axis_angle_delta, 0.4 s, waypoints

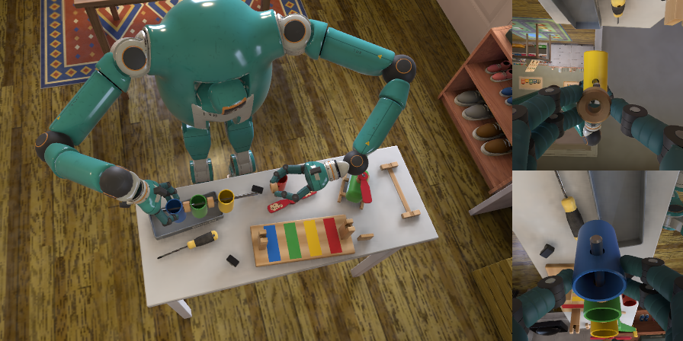R 440 -202 217, 1 42 -91, -100 2 0, 36, tips 0 -27 145, 12 26 146, -12 26 146. L 439 101 212, 2 -97 -26, 100 1 1, 21, tips 0 18 145, 12 -21 146, -12 -19 146. Base. Camera 853 -122 1238, -42 15 -90, 23 97 6

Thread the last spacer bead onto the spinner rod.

right position: 0.0 0.0 0.1; rotation: 1.00 0.05 0.00 0.4; gripper: 2.1; thumb: 0.0 3.5 -1.6; index: 0.0 -2.5 -0.7; middle: 0.0 -2.9 -1.2
left position: 0.2 -2.3 -1.0; rotation: -0.98 -0.02 -0.21 2.6; gripper: 0.6; thumb: 0.0 -1.3 -0.5; index: 0.0 1.1 -0.4; middle: 0.0 1.0 -0.4
base: 0.0 0.0 0.0
